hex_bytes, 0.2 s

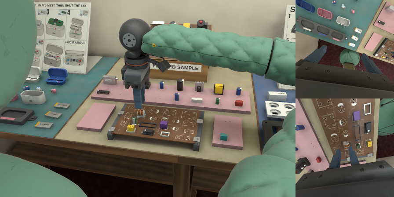R -44 456 741, 0 100 0, -24 0 -97, 25. L -416 264 791, 0 100 0, 99 0 -12, 110. Camera 1350, -2 52 86, 100 4 0

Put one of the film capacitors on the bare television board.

78969F828800800800C4D800801800800800800000
